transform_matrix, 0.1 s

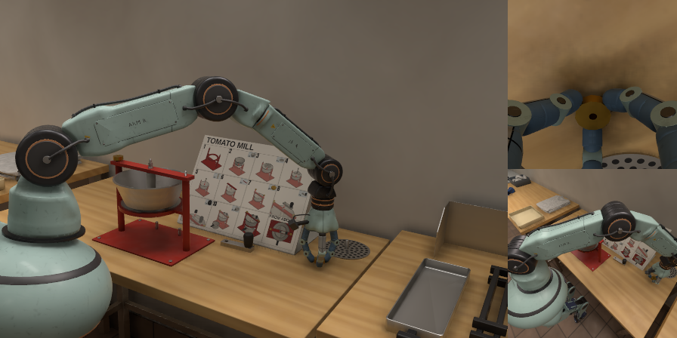R 471 -420 16, 0 0 -100, 87 50 0, 24, tips 0 -18 147, 16 9 147, -20 11 147. Base. Camera -696 -895 616, 83 49 -27, 51 -86 3
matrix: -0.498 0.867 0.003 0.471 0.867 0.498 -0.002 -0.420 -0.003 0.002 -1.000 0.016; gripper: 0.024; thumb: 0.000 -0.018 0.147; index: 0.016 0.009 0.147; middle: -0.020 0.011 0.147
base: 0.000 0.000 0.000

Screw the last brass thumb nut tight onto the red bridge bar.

gripper: 0.014; thumb: 0.000 0.011 0.128; index: -0.018 -0.010 0.119; middle: 0.016 -0.010 0.119
